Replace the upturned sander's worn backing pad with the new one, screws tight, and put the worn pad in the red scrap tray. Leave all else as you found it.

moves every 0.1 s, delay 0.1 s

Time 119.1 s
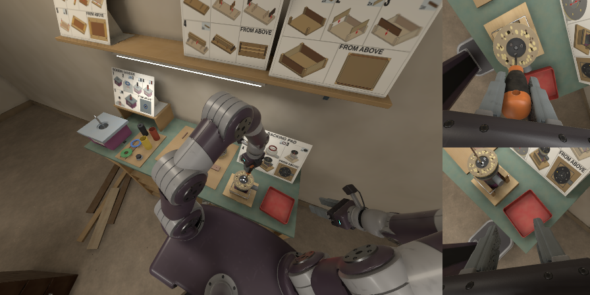C553 R597653297471582550586500550051e587544255 L536666343500600500592500538033e504554313

L499499499500557501500
L499499499500555500500
L499502499501543499500
L499505499501524499500
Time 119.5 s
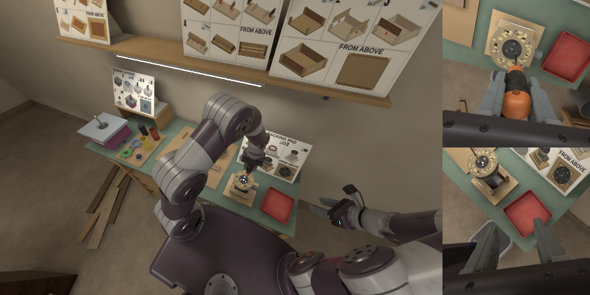C553 R597653297471582550586500550051e587544255 L537666343500600500592500461033e505554313

L498504499500491500500
L499501500499461500500
L499500500500447499500
L499500499500445499500
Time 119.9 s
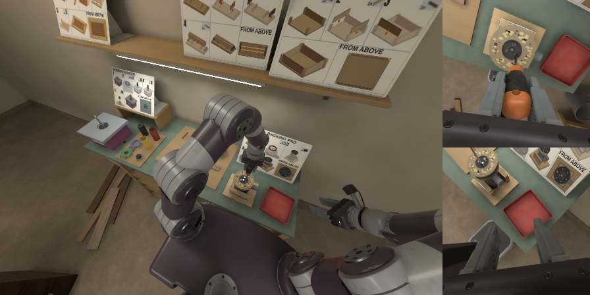C553 R597653297471582550586500550051e587544255 L537668343500600500599500483033e505555313

L499500499500444499500
L499500500499444499500
L499500500499444499500
L499500500499444499500
